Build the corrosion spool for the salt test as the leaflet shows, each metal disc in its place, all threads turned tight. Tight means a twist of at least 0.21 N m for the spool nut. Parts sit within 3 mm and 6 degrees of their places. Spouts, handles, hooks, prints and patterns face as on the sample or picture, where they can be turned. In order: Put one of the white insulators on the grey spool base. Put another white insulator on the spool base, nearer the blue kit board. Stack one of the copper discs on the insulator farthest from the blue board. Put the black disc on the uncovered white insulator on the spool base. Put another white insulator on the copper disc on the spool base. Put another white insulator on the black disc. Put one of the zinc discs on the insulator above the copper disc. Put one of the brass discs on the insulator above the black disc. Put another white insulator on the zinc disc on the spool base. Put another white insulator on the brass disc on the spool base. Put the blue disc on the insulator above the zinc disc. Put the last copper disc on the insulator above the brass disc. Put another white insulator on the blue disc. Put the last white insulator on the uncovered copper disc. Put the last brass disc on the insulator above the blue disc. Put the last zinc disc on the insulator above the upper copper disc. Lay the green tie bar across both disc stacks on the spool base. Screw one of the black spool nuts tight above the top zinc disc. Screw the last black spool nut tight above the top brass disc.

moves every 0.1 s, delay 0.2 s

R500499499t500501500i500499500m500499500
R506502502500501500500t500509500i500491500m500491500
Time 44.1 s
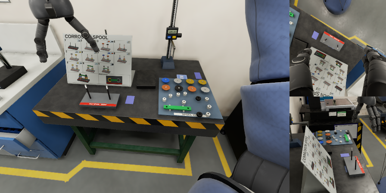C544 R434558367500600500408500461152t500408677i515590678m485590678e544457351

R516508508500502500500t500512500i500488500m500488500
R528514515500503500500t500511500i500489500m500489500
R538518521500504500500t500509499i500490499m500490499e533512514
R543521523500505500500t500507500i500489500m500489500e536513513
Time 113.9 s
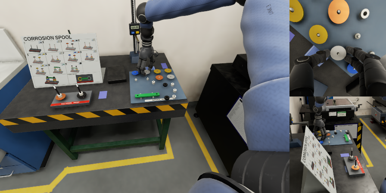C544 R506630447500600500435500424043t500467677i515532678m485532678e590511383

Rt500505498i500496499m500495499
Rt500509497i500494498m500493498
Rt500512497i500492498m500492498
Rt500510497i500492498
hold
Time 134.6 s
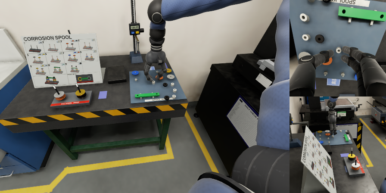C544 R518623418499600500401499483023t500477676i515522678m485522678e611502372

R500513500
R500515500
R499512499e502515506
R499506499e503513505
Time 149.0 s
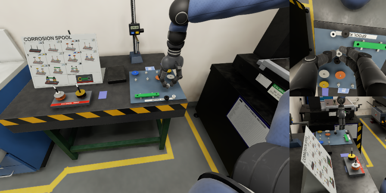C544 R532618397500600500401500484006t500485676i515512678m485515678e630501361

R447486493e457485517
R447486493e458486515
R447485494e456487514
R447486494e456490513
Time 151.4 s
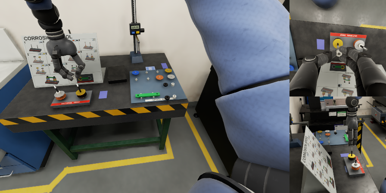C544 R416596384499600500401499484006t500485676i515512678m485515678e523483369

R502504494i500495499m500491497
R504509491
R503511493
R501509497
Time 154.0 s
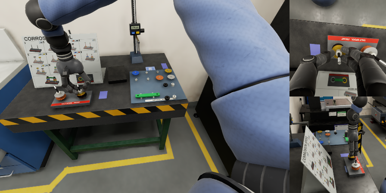C544 R417617382499600500401499484016t500480676i515519678m485518678e522494375

R500468499t500483500i500517500m500517500e501483490
R500454499e503475486
R503449502m500508500e506474486
R516461513
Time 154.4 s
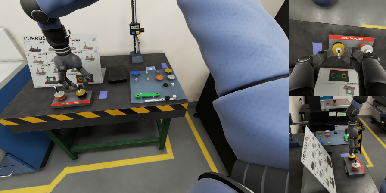C544 R418606382499600500401499484046t500465677i515533678m485533678e524487372

R531480526500500499500
R541498534
R541505536e532504508
R540511534e530506508
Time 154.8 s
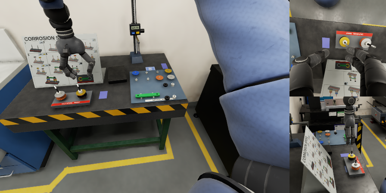C544 R428596391499600500401499484051t500462676i515536678m485536678e535483372

R540513533e529508509
R540515533e529511510
R540515534e527512509
R540515534501499500500e526512508
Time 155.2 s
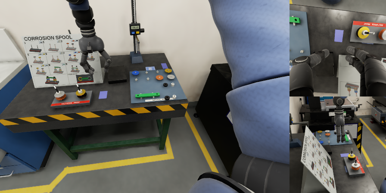C544 R445602406499600500401499484051t500462676i515536678m485536678e548485375

R540515533e525512507
R540515533e524513507
R539516533e521513507
R539515534e523521511
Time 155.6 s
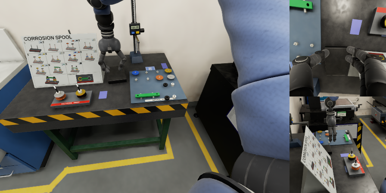C544 R462608421499600500401499483051t500462676i515536678m485536678e559489377

R540515533e526528513
R539518532
R536519530
R527517523
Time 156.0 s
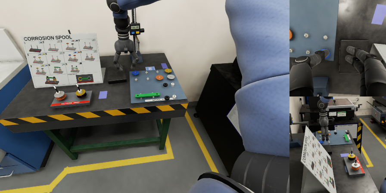C544 R478616436499600500401499483051t500462676i515536678m485536678e570498381

R518516514
R508509506
hold
hold
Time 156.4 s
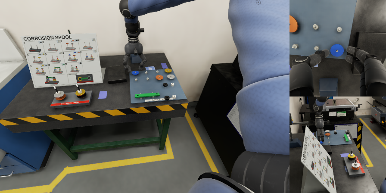C545 R487623443499600500401499484051t500462676i515536678m485536678e574503383

hold
hold
hold
R500507499
R500514500
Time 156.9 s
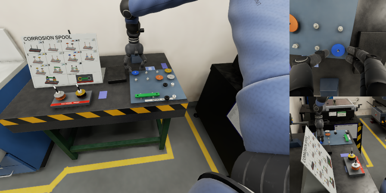C544 R487623443499600501401499484051t500462676i515536678m485536678e574503383

R500517500e498521509
R499513499500499499500e500522509
R499507499e500515506
R500501498500500500500e499506503
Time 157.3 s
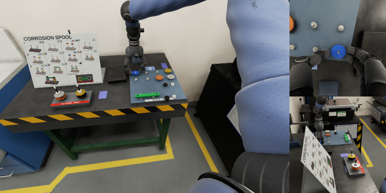C544 R487629444500600500401500483051t500462676i515536678m485536678e574509385

hold
R500499499t500504500i500496500m500496500
Rt500505500i500495500m500495500
hold
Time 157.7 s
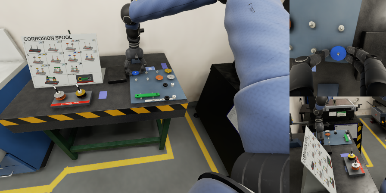C544 R487630443500600500401500483051t500462676i515536678m485536678e575510386

Rt500505500i500495500m500495500
Rt500499500i500495500m500501500
Rt500499500i500495500
Rt500502500i500499500m500499500
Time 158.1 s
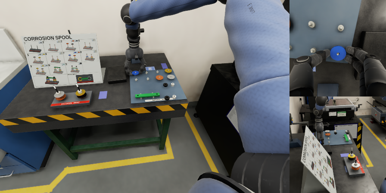C544 R487630444500600500401500483043t500466677i515532678m485533678e575510386

Rt500507499i500497499m500496499
Rt500511498i500495499m500493499
Rt500511497i500492498m500491498
hold
Rt500510497i500492498m500491498
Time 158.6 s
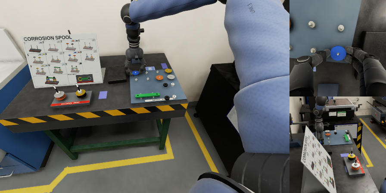C544 R487630444500600500401500483041t500468677i515531678m485532678e574510386

hold
hold
R499490499
R496480497
R484473490
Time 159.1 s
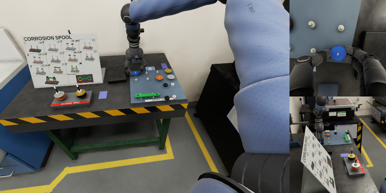C544 R487630443500600500401500483040t500468676i515531678m485532678e575509386

R472472481
R460476476e474489498
R455479473e469489498
R454481471e467491498
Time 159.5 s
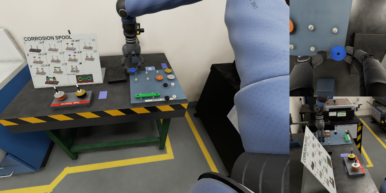C544 R479620439499600500401500483040t500468676i515531678m485532678e569504384

R453480471e467493498
R453481471e466494498
R453481472e466493497
R453481471500501500500e465494496
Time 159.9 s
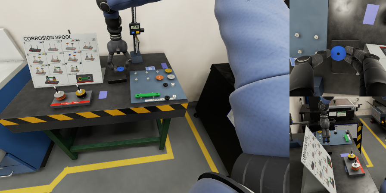C544 R458611426500600501401500483040t500468676i515531678m485532678e556499382

R454481471e462486490
R454481471e459480485
R453480471e460483485
R453481471e462492489
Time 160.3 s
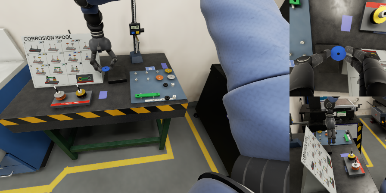C545 R441605415500600501401500484040t500468676i515531678m485532678e540492378

R454482472e462495489
R454485472e461497489
R452489470e459500488
R451496470500501501500e458505489
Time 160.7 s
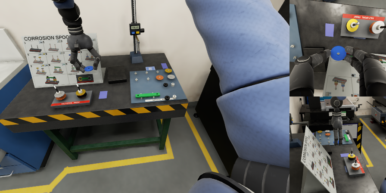C544 R422597404500600500401500484040t500468676i515531678m485532678e523488372

R451502470e456501484
R454506472e456498481
R457505474e459502483
R466505478e468508489
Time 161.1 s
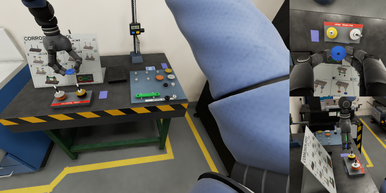C544 R402597391500600500401500485040t500468676i515531678m485532678e506487365

R477504485
R489501493
hold
hold
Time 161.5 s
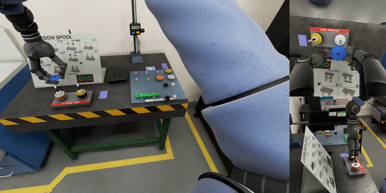C544 R389599384500600500401500485040t500468676i515531678m485532678e496489361

hold
R501501489
R502504480
R502507482
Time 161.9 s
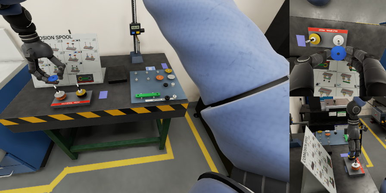C544 R389599384499600500401499485040t500468676i515531678m485532678e497489361

R501509489
R500510495
R500510497
R500509499
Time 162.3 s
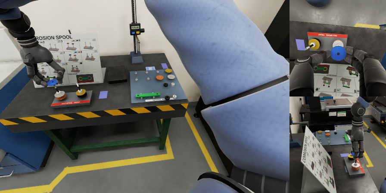C544 R390603378499600501401499485040t500468676i515531678m485532678e498491363

R500511499
R499518499e495511504
R499524498e494514505
R500523498e495515506
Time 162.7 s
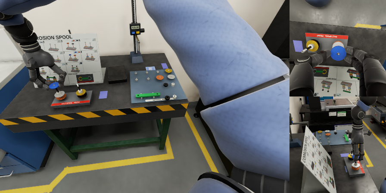C544 R390608378499600500401499485040t500468676i515531678m485532678e497494365

R500516499t500507498i500494498m500493498e497512505
R500507499t500502500i500498500m500498500
Rt500499500i500501500m500501500
Rt500498500i500503500m500503500
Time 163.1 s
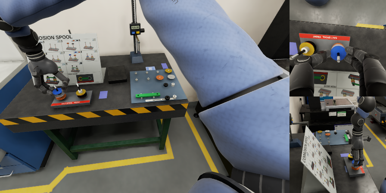C544 R390616378499600500401499485041t500468676i515530678m485532678e496497366

Rt500497500i500503500m500503500
hold
Ri500502500
hold
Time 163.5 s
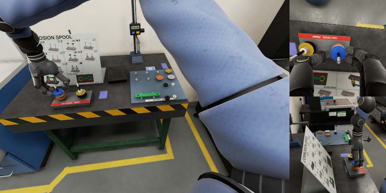C544 R390616378499600500401499485047t500465677i515533678m485535678e496497366

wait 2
R500483499t500498500i500501500m500501500
R500465499
R502450500i500501500
R508450501500499500500e509474488
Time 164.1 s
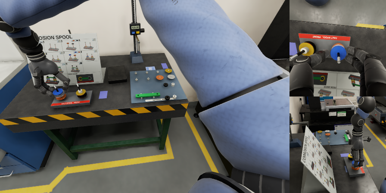C544 R390610378499600500401499485050t500463677i515535678m485535678e498494365

R525464509500498500500e523477497
R543483515500497499500e537486509
R553496520499496499500e546494516
R555500520499496500500e548496515
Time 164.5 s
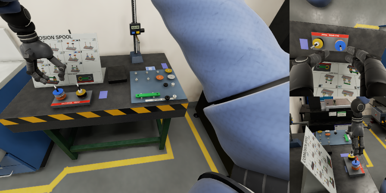C544 R400595382499600501402499482051t500462677i515536678m485536678e508484364

R554500519500496500500e548496513
R553500518500496499500e546497511
R553502518500496499500e544499510
R553505519500496499500e545501509
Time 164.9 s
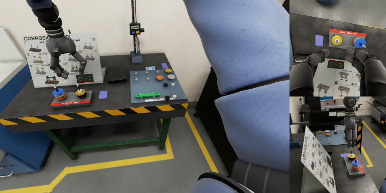C544 R420596389499600500403499477051t500462677i515536678m485536678e529482369

R553508519500496499500e544503508
R552510518500496499500e543505507
R552511518500496499500e542506506
R552511518500496499500e542506504
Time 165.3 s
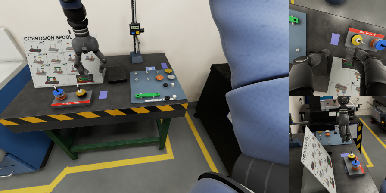C544 R442599398499600500404499471051t500462677i515536678m485536678e549482373

R552511518500496500500e542507503
R552511518500496500500e542507502
R552510518500496499500e541508501
R552511518500496499500e539509500
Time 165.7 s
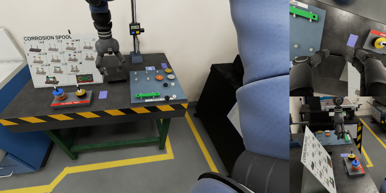C544 R464604406499600500406499466051t500462677i515536678m485536678e568484374

R552512519500496499500e543518503
R552511518501496499500e546525505
R553512518501497499500e544523502
R553511518500497499500e539515497
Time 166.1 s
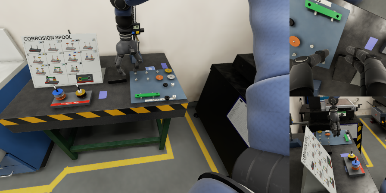C544 R486609415499600500408499460051t500462677i515536678m485536678e586491375

R551510518500496499500e535511494
R551511518501496499500e534512494
R551514518501496499500e533513494
R548515517500496500500e533521497
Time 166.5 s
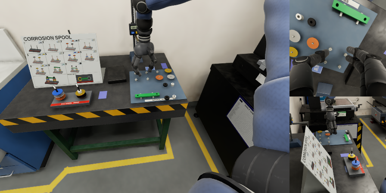C544 R508614423499600500411499455051t500462677i515536678m485536678e602496372

R537516513500497500500e528528501
R525516508e519525503
R511509503501499499500
hold
